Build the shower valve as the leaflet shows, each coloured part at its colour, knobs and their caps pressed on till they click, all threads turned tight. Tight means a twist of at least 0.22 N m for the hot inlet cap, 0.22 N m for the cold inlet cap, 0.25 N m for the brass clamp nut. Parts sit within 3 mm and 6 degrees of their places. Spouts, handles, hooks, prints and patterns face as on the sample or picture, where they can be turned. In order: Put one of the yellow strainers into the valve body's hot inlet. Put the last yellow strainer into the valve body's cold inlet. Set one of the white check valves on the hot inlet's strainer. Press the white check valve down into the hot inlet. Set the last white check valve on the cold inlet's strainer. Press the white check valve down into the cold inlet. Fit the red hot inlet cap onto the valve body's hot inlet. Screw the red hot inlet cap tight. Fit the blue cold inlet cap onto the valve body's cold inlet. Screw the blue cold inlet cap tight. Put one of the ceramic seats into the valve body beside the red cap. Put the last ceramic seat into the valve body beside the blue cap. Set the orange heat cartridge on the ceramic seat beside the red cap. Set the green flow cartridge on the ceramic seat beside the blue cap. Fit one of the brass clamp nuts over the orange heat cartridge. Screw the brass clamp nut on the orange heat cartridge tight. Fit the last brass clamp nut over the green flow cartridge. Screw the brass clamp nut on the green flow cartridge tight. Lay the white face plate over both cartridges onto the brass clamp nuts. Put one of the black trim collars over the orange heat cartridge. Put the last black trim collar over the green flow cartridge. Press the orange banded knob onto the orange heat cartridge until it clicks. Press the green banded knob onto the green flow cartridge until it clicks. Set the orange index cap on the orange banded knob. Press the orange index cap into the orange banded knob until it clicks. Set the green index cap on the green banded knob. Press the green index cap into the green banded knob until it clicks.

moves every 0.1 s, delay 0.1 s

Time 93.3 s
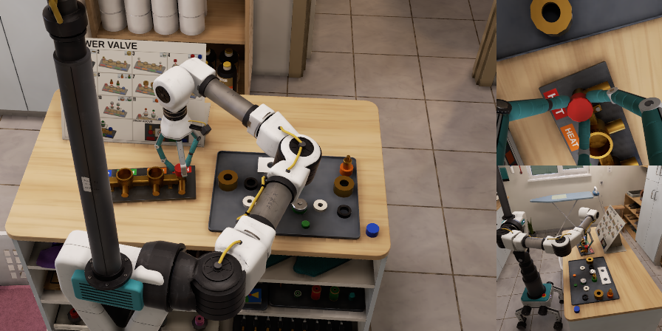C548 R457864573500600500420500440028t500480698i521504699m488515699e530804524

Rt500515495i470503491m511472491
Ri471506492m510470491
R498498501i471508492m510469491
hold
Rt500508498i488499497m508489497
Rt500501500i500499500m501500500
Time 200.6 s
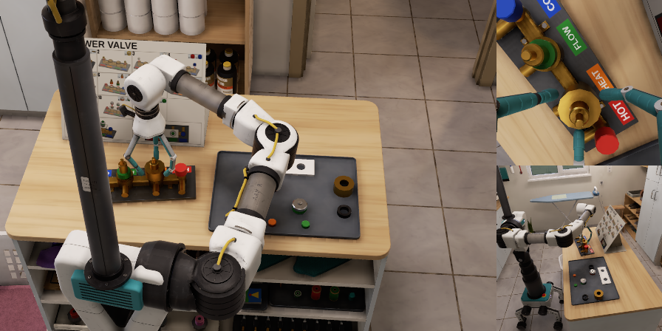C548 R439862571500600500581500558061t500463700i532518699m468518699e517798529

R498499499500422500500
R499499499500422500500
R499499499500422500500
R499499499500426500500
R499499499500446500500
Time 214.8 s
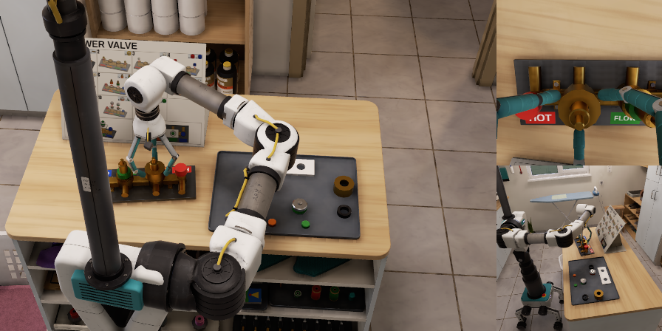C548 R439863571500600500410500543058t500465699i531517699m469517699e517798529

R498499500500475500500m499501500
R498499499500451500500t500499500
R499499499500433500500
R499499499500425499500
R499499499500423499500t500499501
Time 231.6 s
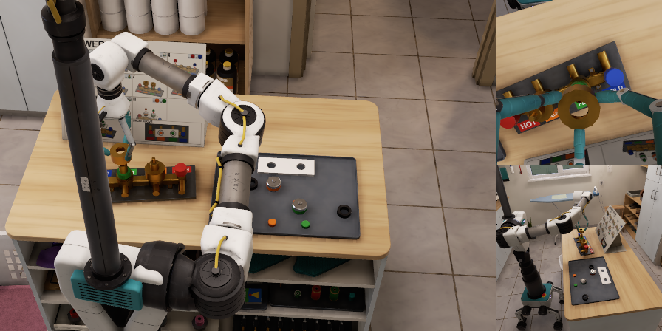C548 R419844569499600500433500575050t500468699i527516699m472517699e498786532

R497506499
R498509499
R499519499
R500528499
R499530499
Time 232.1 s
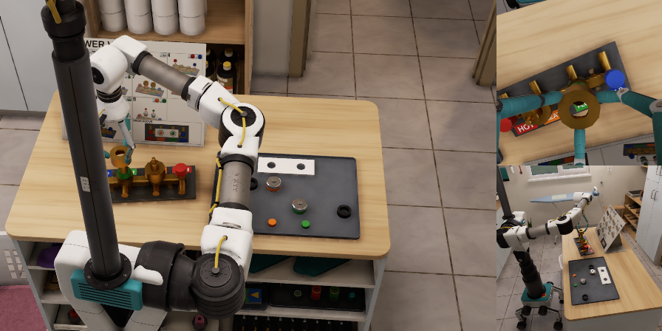C548 R418847569499600500434500575050t500469699i526516699m472517699e498788532

R499525500
R499519499
R499518499
R499515499
R499510499500504499500
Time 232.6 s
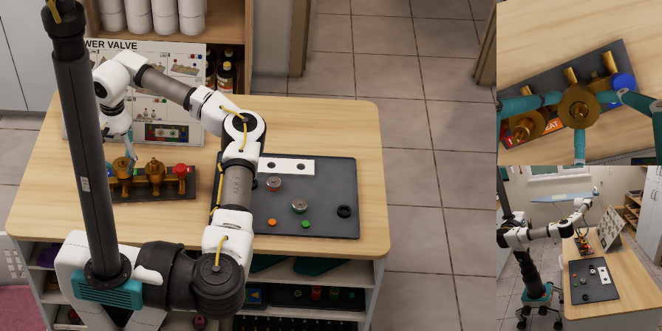C548 R418858570499600500434500575050t500469699i526516699m472517699e499794533

R498505499500525499500
R498501499500549500500
R498500499500567500500
R499500500500575500500
R499500500500577500500
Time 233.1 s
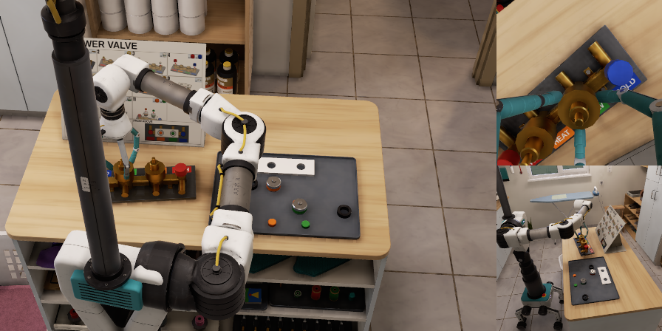C548 R418861570500600500470500595050t500469699i527516699m473517699e499795533

R499500500500578500500
R499500499500578500500
R499500499500578500500
R499500499500578500500m516489496
R499500499500579500500
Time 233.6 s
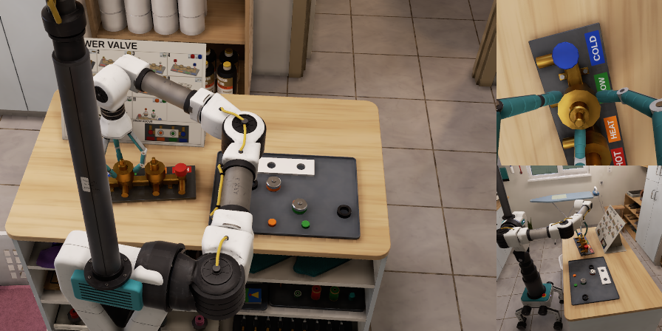C548 R418861570500600500572500570050t500469699i527516699m473517699e499795533

R499500499500579500500
R499500499500579500500
R499500499500578500500
R499500499500578500500
R499500499500578500500
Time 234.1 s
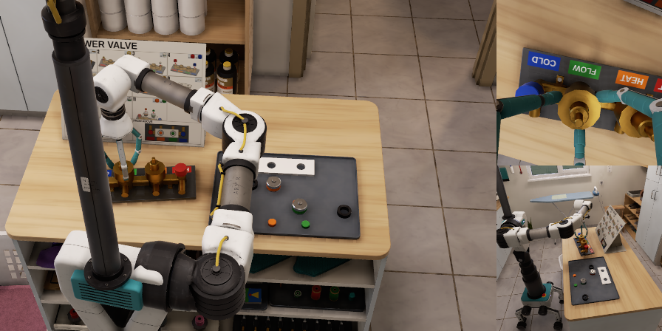C548 R418861570500600500594500466050t500469699i527515699m472517699e499794533

R499500499500578500500
R499500499499578500500
R499500499499578500500
R499500499500578500500
R498500498500578500500
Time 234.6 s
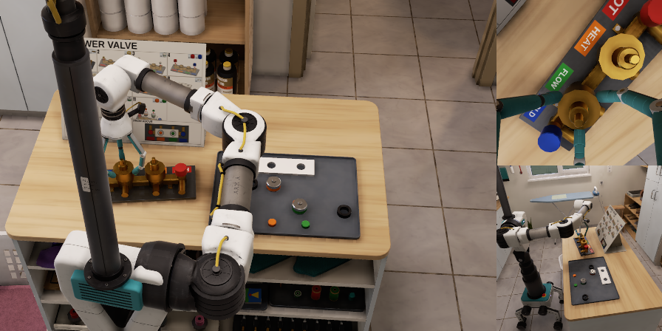C548 R419861570500600500511500401050t500469699i527515699m472516699e499793532

R498500498500578500500
R498500499500579500500i483493496
R498500499500578500500
R498500499500578500500
R498500499500578500500
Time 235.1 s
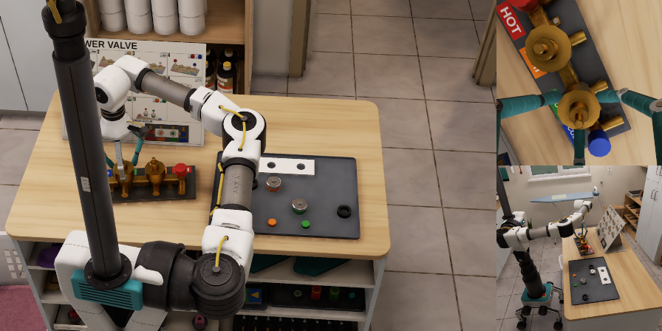C548 R418861570500600500415500447050t500468699i527515699m472516699e499792532

R498500499500574500500
R498500499500554500500
R499500499500530500500
hold
hold
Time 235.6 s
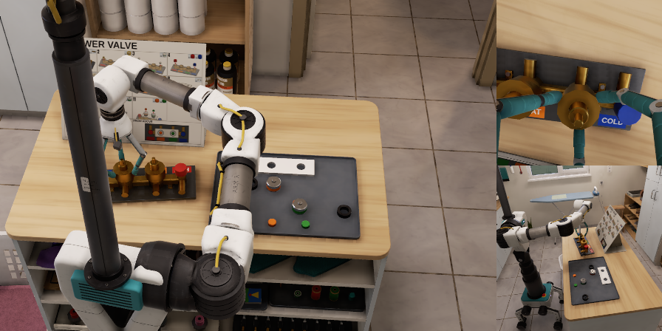C548 R418861569500600500406500533050t500468699i526516699m472516699e499791532

Rm517491496
hold
Rt500505499i492496498m509495498
Rt500499500i500499500m500499500
Ri501500500m499500500
Rt500499500i501501500m499500500
Rt500498500i501501500m499501500
Rt500497500i502502500m498501500
Rt500497500i502502500m497502500
Ri503502500m498501500
Ri503501500
Ri502500500
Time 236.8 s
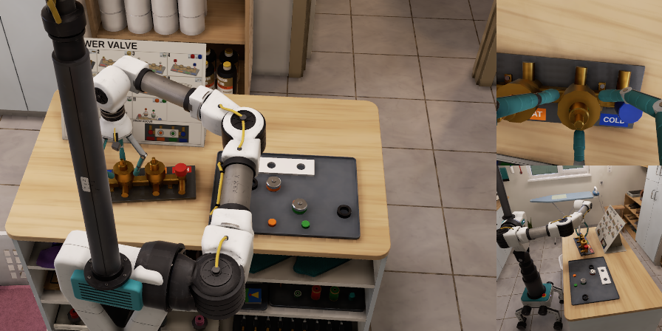C548 R418862569500600500406500535060t500464699i531519699m467519699e499791532

R499500500500487500500
R499500500500463500500t500499500
R499500500500440500500
R499499499500427500500
R499499499500423500500
